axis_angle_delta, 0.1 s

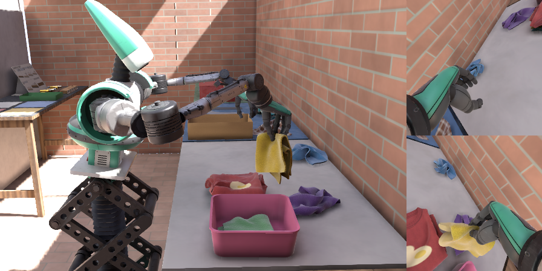R 583 -162 242, 5 3 -100, 86 51 6, 2, tips 9 33 124, 21 48 125, 3 51 127, -13 48 123, -28 49 110. L 552 432 180, 11 -8 -99, -81 58 -14, 40, tips 15 -19 124, 21 -74 126, 4 -74 125, -12 -75 122, -28 -77 109. Base. Camera 349 -1437 600, 0 96 -27, 100 0 -2

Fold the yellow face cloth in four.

right position: 1.9 -4.5 -0.2; rotation: -0.03 -0.06 -1.00 7.0; gripper: 0.0; thumb: 1.0 3.8 -1.8; index: -0.2 -2.1 -1.1; middle: 0.2 -1.5 -0.8; ring: 0.0 -0.1 -0.1; little: 0.0 0.1 0.0
left position: 0.0 0.0 0.0; gripper: 4.0; thumb: 0.0 0.0 0.0; index: 0.0 0.0 0.0; middle: 0.0 0.0 0.0; ring: 0.0 0.0 0.0; little: 0.0 0.0 0.0
base: 0.0 0.0 0.0
